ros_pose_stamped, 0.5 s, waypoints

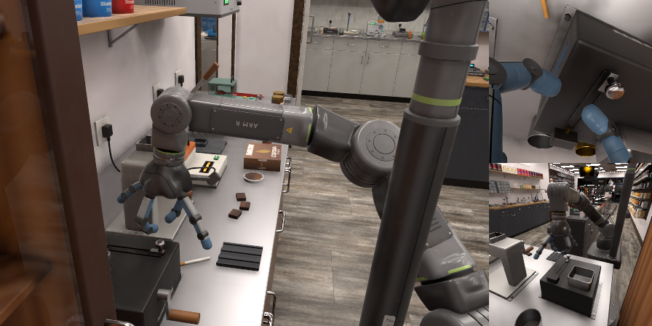R 181 556 139, -4 14 -99, -93 37 8, 30, tips 0 -22 132, 114 0 129, 2 24 132, -114 0 129. Camera -464 297 596, 90 13 -41, 16 -99 4
pose: {position: {x: 0.1814, y: 0.5557, z: 0.1392}, orientation: {x: -0.559, y: 0.826, z: 0.068, w: 0.024}}
gripper: {position: 0.0300}
thumb: {thumb_x: 0.0000, thumb_y: -0.0222, thumb_z: 0.1325}
index: {index_x: 0.1141, index_y: 0.0000, index_z: 0.1290}
middle: {middle_x: 0.0022, middle_y: 0.0238, middle_z: 0.1322}
ring: {ring_x: -0.1141, ring_y: 0.0000, ring_z: 0.1290}

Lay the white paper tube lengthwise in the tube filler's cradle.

pose: {position: {x: 0.2549, y: 0.5148, z: 0.0801}, orientation: {x: -0.635, y: 0.767, z: 0.076, w: -0.050}}
gripper: {position: 0.0287}
thumb: {thumb_x: 0.0000, thumb_y: -0.0218, thumb_z: 0.1325}
index: {index_x: 0.1142, index_y: 0.0000, index_z: 0.1290}
middle: {middle_x: 0.0010, middle_y: 0.0231, middle_z: 0.1322}
ring: {ring_x: -0.1142, ring_y: 0.0000, ring_z: 0.1290}
